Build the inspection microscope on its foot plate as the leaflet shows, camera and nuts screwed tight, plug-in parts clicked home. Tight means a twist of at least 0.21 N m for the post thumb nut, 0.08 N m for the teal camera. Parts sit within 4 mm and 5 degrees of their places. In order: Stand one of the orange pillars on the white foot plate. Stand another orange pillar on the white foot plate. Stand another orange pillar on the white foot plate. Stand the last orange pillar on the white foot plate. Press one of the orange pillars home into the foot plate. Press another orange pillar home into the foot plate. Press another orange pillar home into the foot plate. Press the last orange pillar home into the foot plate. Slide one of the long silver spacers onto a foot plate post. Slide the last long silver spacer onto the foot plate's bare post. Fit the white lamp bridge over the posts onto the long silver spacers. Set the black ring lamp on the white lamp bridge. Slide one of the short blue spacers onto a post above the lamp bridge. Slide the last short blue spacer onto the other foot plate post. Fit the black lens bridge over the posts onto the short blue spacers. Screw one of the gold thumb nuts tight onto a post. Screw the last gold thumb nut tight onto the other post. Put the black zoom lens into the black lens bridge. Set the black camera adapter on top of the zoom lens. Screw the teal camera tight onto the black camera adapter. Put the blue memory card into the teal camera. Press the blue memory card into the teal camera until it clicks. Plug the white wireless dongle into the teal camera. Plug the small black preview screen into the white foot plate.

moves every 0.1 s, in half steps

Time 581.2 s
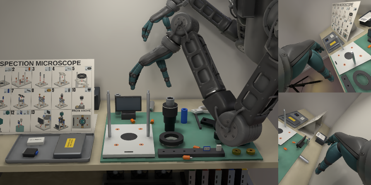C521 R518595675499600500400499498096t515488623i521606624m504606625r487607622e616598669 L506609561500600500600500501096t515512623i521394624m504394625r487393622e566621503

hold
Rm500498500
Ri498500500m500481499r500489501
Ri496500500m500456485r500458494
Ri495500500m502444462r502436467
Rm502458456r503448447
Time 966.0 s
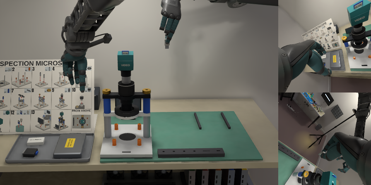C521 R518574578475596491503491400000t516537624i517555626m506545563r489543556e596546660 L448604546500600500543499410065t515494624i524413626m506413625r490460566e492511454

R397500538
R397500540
R397500538
R401500536
R413502534502502500500
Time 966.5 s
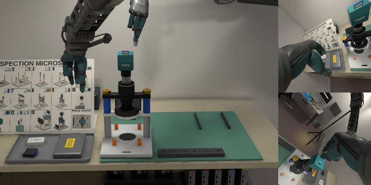C521 R492574588475596491503491400000t516537624i517555626m506545563r489543556e582542653 L448604546500600500543499410065t515494624i524413626m506413625r490460566e492511454

R440512523
R468524513
R490522504
hold
hold
R500500500
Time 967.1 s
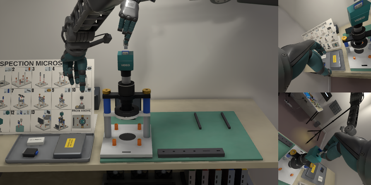C521 R486577590475596492502492400000t516537624i517555626m506545563r489543556e577541648 L448604546500600500543499410065t515494624i524413626m506413625r490460566e492511454

hold
hold
R500504500506508502500
R500508500512514502500
R500510500
R498508500504504500500
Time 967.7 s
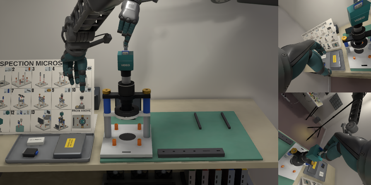C521 R486579590474596499495497400000t516537624i517555626m506545563r489543556e578540649 L448604546500600500543499410065t515494624i524413626m506413625r490460566e492511454

hold
hold
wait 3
R500502500
hold
hold
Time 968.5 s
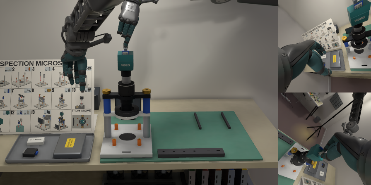C521 R486580590474596499495498400000t516537624i517555626m506545563r489543556e578541649 L448604546500600500543499410065t515494624i524413626m506413625r490460566e492511454

hold
R502500500500500502500
R502502500500500504500
R502504500
R500506500
R500506500
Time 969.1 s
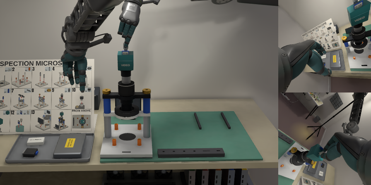C521 R486580590472596499495498400000t516537624i517555626m506545563r489543556e578541650 L448604546500600500543499410065t515494624i524413626m506413625r490460566e492511454

R500506500
R500506500
R500506500
hold
hold
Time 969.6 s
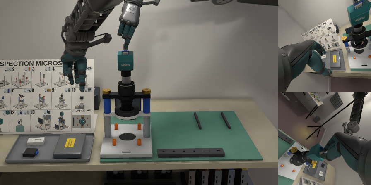C521 R486581590472596499495498400000t516537624i517555626m506545563r489543556e579542649 L448604546500600500543499410065t515494624i524413626m506413625r490460566e492511454

R500506500t503514495i502487495
R500508500t503521491i503480491
R500512500t503522490i503479490
R502516502t503522491i503477490
R502520502t504521491
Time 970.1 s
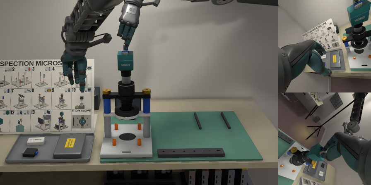C521 R486582590472596499495497400000t516539623i518556626m506545563r489543556e579542649 L448604546500600500543499410065t515494624i524413626m506413625r490460566e492511454

R502522502500500498500
R504524502
R504526502
R504526504t503520492i504475489
R504528504
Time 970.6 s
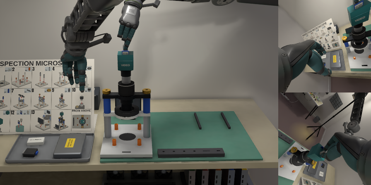C521 R486583590472596498495497400000t515540623i517556626m506545563r489543556e579543649 L448604546500600500543500410065t515494624i524413626m506413625r490460566e492511454

R506530504502500496500
R506532504
R504526504
hold
hold
R502512502t502510496i502487495 Lt500488500i500511500m500512500
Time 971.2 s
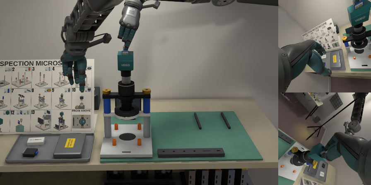C521 R486584590472596498495497400000t514539623i516556626m506545563r489543556e579543649 L448604546500600500543500410065t515494624i524413626m506413625r490460566e492511454

R502502500502500500500t500501500i500499500
R502500500t500498500i500502500 Lt500488500i500511500m500512500
Rt500496500i499504500 Lt500490500i500511500m500510500
Rt501492500i499509499m500500502r500499502 Lt500492500i500506500m500505500
R500496500t501491501i499508499m500497504r501498506 Lt500498500i500506500m500505500
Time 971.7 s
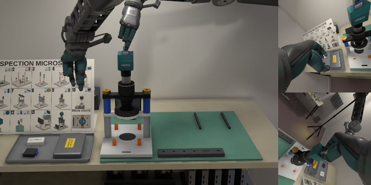C521 R486584590472596499495497400003t514535623i515560626m506545563r489543556e579543649 L448604546500600500543499410032t515477624i524430626m506430625r490460566e492511454

R506476500t501495501i499505499m500500505r501498507e500486512 Lt500497500m500502500
R512456502500502500500i500501500m500500504r501498506 Lt500497499i500504499m500503499
R522450514498510498500i500499500m500502505r500499505 Lt500498500i500501500m500501500
R530456523496518498500i500498500m500500506
R535476535496528496500 Li500499500
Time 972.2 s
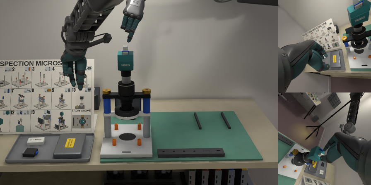C521 R490574593473596500489496401010t515529624i515565625m507544571r490540565e582540655 L448604546500600500543499410027t515474624i524433626m506433625r490460566e492511454

R535496541496536496500m500499503 L500500504
R535506545494538494500 L494492524498502504500
R535506545494538494500 L489482552498504508500
R535506547494538496500 L484472580498506512500
R535506545496538496500 L482466594496508514500
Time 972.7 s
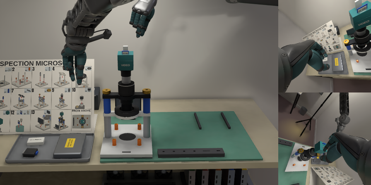C521 R499574604477597503457493410009t515529624i515564625m507543574r490540566e597543664 L446601555496600499541500409027t515475624i524433625m506433625r490460566e490516458

R535508545496538494500 L482462604496510518500
R533506545494538494500 L482462606496510518500
R535506547494538496500 L490466608496508518500
R535506547496538496500e558498521 L500472612496508518500
R533506547496538496500e554496519 L514480612494510518500
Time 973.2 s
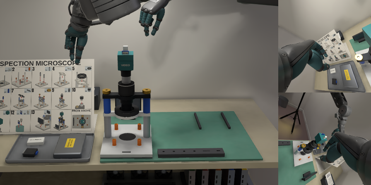C521 R509576616482598506430491430009t515529624i515564625m507543574r490540566e612544670 L443592583481598496533503406027t515475624i524433625m506433625r490460566e482528476

R533506545494538494500 L524484612496510518500
R535506545494540494500 L538490607496508518500
R535506545496540494500 L548496605496508518500e494530590
R533508547496538496500 L556508599496510518500
R533506545494538496500 L562518595496510520500
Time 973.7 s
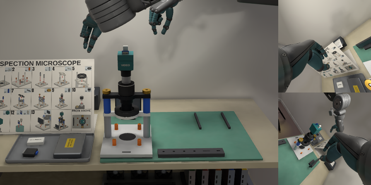C521 R518577628489599506410492458009t515529624i515564625m507543574r490540566e626543672 L452590610466594495525503403027t515475624i524433625m506433625r490460566e480537499

R535506545494538496500 L570536585496510520500
R535506547496538494500 L573550575496510518500
R533506547496538494500 L573566559494510518500
R533506545496538494500 L573576547496510518500e533542555
R535506545494538496500 L575586535496510518500e537542545
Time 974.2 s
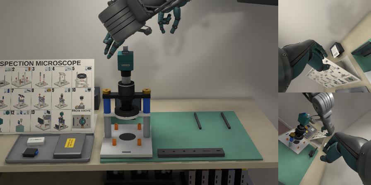C521 R527579639495600504401495491009t515529624i515564625m507543574r490540566e637542673 L470603628450586494515502401027t515475624i524433625m506433625r490460566e487548517

R533506545494538496500 L573590529496510518500
R533506545496536496500 L571590527496510518500
R531506541496534494500 L570590525496508516500
R523504534498526496500 L570590525496508516500
R516504524498520498500 L570592525496508516500
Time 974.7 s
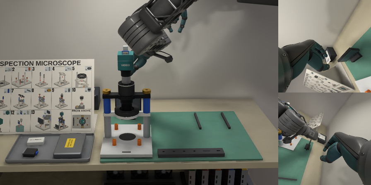C521 R535580650499600500402499521009t515529624i515564625m507543574r490540566e645540673 L487626635437578496507500400027t515475624i524433625m506433625r490460566e500560528

R508502512 L560590523496510516500e559530549
L546584519498508514500e555522547
L514564512
L492544504500502502500
L484522500
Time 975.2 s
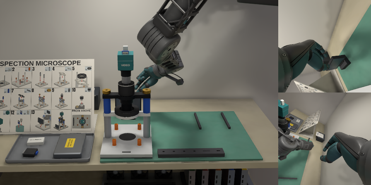C521 R536581651499600500403499526009t515529624i515564625m507543574r490540566e647540673 L496644639430571498502499400027t515475624i524433625m506433625r490460566e512565538

L490508500
L498500502500500500500
hold
hold
hold
L488510498
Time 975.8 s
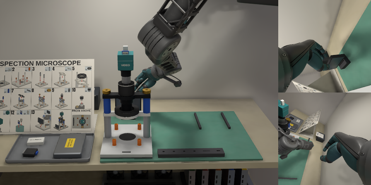C521 R536581651499600500403499525009t515529624i515564625m507543574r490540566e647540673 L494645639430571498501499400027t515475624i524433625m506433625r490460566e512565538

L476520498
L470526501500502500500
L472526501
L476524498
L482520498
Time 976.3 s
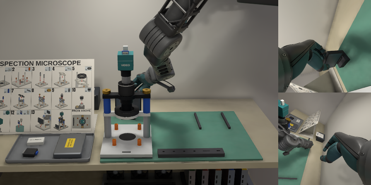C521 R536581651499600500403499525009t515529624i515564625m507543574r490540566e647540673 L488651638429571499501499400027t515475624i524433625m506433625r490460566e513565540

L490512500
hold
hold
L500500500
Lt500495500i500504500m500505500
hold
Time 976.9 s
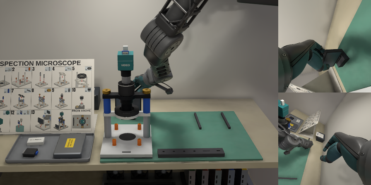C521 R536581651499600500403499525009t515529624i515564625m507543574r490540566e647540673 L486653638430571499501499400026t515474624i524433625m506433625r490460566e514565541

Lt500495500i500504500m500505500
Lt500495500i500505500m500505500
Lt500496500m500505500
Lt500496500i500505500m500505500
Lt500495500i500505500m500505500
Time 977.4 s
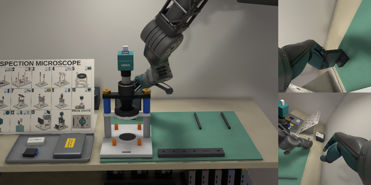C521 R536581651499600500403499525009t515529624i515564625m507543574r490540566e647540673 L486653638430571499500499400011t515467625i524440625m506441625r490460566e514565541

Lt500499500i500505500m501500500
Lt500496499i500501499m500502499
Lt501488496i499504498m500505497r500500498
Lt502481493i498507497m499509496r500500497
Lt502480492i498509496m499510495
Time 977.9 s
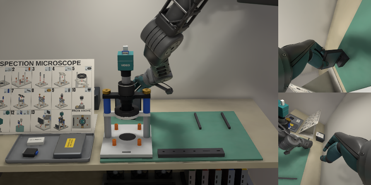C521 R536581651499600500403499525009t515529624i515564625m507543574r490540566e647540673 L486653638430571499501499400007t515465624i524442625m507443625r490460564e514565541

Li498510497r500500497
Lr500500497
L500496500
L500480500i498510496r500500497
L504462498
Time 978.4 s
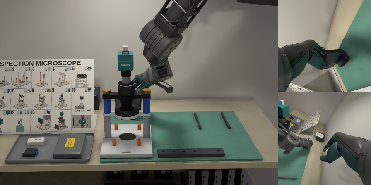C521 R536581651499600500403499525009t515529624i515564625m507543574r490540566e647540673 L487650638430571499500499400007t515464624i524442625m506443625r490460560e513565540

L528458485
L555468471r500499498e483506462
L583484456e495514458
L593494450e507520460
L601500444r500499499e517524460
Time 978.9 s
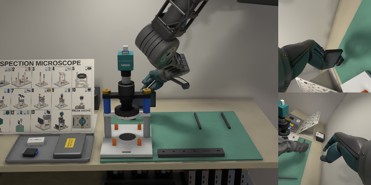C521 R536581651499600500403499525009t515529624i515564625m507543574r490540566e647540673 L504645629430571499500499400007t515464624i523442625m506443625r490459557e510567530

L601500442e519524462
L597500436e519522460
L589502428r500499499e517520456
L576502414
L564500407
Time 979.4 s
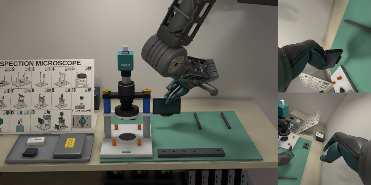C521 R536581651499600500403499525009t515529624i515564625m507543574r490540566e647540673 L527645611430571499500499400007t515464624i523442625m506443625r490457556e514572519

L544500395500502500500
L528500389e487494424
L514502386e480486422
L504500388e480482422
L494502386e478476418
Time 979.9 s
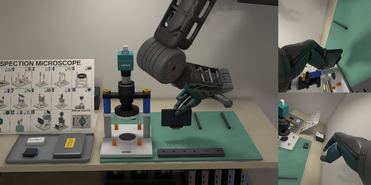C521 R536581651499600500403499525009t515529624i515564625m507543574r490540566e647540673 L532645582430571500499499400007t515464624i523442625m506443625r490457556e511570498

L480500388e474466418
L458502397e466456423
L436502411e463448431
L413502434e459444443
L399504454e459442457
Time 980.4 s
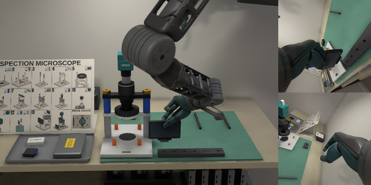C521 R536581651499600500403499525009t515529624i515564625m507543574r490540566e647540673 L517645559430571500499499400007t515464624i523442625m506443625r490457556e502559480

L389504472
L386504484
L388504490500502500500
L400506492
L430514493t501482493
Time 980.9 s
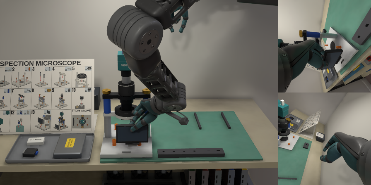C521 R536581651499600500403499525009t515529624i515564625m507543574r490540566e647540673 L490647555430571500498499400007t515464624i523442625m506443625r490457556e495547473

L464522497
L488520500
hold
L500502500
hold
hold
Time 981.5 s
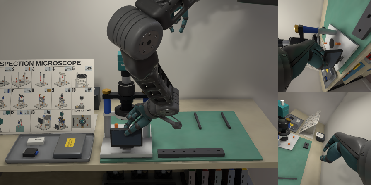C521 R536581651499600500403499525009t515529624i515564625m507543574r490540566e647540673 L487650555430571500498499400007t515464624i523442625m506443625r490457556e495547474

hold
hold
L500502502498502500500
L498506502496504500500
L498510502
L500512500498502500500
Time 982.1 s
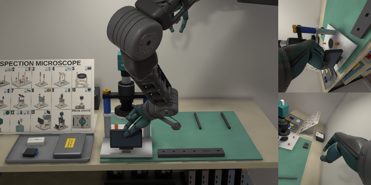C521 R536581651499600500403499525009t515529624i515564625m507543574r490540566e647540673 L487652555430571500496497400007t515464624i523442625m506443625r490457556e495548475

L502512500
L500512500
L500512500
L500510500
L500506500
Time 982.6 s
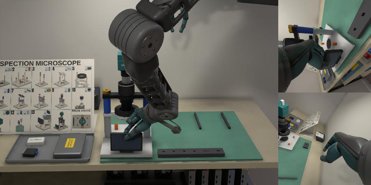C521 R536581651499600500403499525009t515529624i515564625m507543574r490540566e647540673 L487655555430571500496497400007t515464624i523442625m506443625r490457556e495550476

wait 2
L500502498t502478492i498511496m499511495
L500506498t503474489i498514495m499513494e496500506
L502508498t503473488i498514494
L502510496m500514493
L502512494
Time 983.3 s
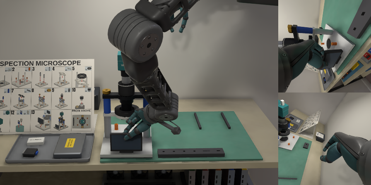C521 R536581651499600500403499525009t515529624i515564625m507543574r490540566e647540673 L487655555430571501496497400006t514464624i524443625m506443625r490457556e495550477

L504516492498500498500
L506520490
L506524488496500496500t504472488i497513495m498513494
hold
L506522486
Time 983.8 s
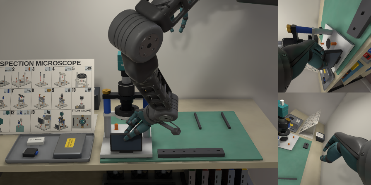C521 R535581651499600500403499525009t515529624i515564625m507543574r490540566e647540673 L487656555430571501496497400006t513464624i523443625m507444625r490457556e495550477

hold
hold
L502510494498500498500t503485495i499507498m499507497
L500500498500500500500t501500500i500501500m500501500
L500500500t500502500i500498500m500498500
Lt499504500i500496500m500496500
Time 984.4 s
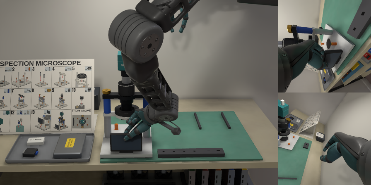C521 R536581651499600500403499525009t515529624i515564625m507543574r490540566e647540673 L487655555430571501496497400010t514467624i523441625m507442625r490457556e495550477

Lt500506500i500493500m500492500r500501502
L502496500t501506500i500493500m500492500r500501505
L516482500t501504500i500496500m500495500r500501506
L530468495t501501500r500501506
L532464475r500501505
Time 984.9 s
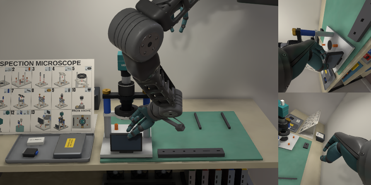C521 R536580651499600500403499525009t515529624i515564625m507543574r490540566e647540673 L491651555430571501496497400023t514472624i523435625m507434625r490459563e495549475

L521466454r500501504
L497480424
L478494402e497450450
L468502389i498515498e497448454
L464502385i496532497
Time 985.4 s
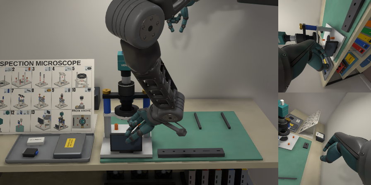C521 R536580652499600500403499526009t515529624i515564625m507543574r490540566e647540673 L489647537430571501496497400025t514472624i524429626m507434625r490460566e495539464

L476500422i499507498
L485502456i500499500
L491502474
hold
hold
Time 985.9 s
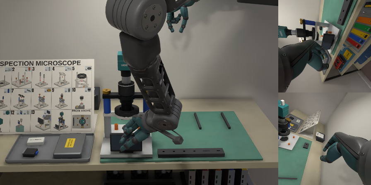C521 R536581651499600500403499525009t515529624i515564625m507543574r490540566e647540673 L485647525430571500496497400023t514472624i523435625m507434625r490460566e495533459

hold
hold
hold
hold
hold
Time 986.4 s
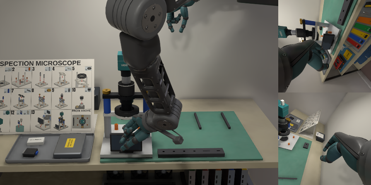C521 R536581651499600500403499525009t515529624i515564625m507543574r490540566e647540673 L485647525430571500496497400023t514472624i523435625m507434625r490460566e495533459

hold
hold
hold
hold
hold
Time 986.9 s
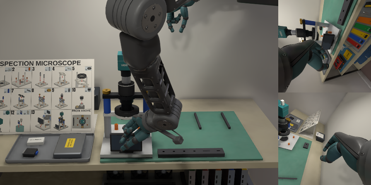C521 R536581651499600500403499525009t515529624i515564625m507543574r490540566e647540673 L485647525430571500496497400023t514472624i523435625m507434625r490460566e495533459

done
